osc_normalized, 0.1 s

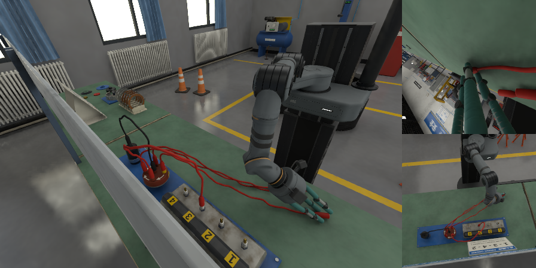R 430 236 24, -38 67 -64, 32 -55 -77, 32. Base. Camera 938 231 619, -55 -61 -57, -71 70 -7

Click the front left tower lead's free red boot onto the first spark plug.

[0.000, 0.000, 0.000, 0.000, 0.000, 0.000, 1.00, 0.000, 0.000, 0.000]
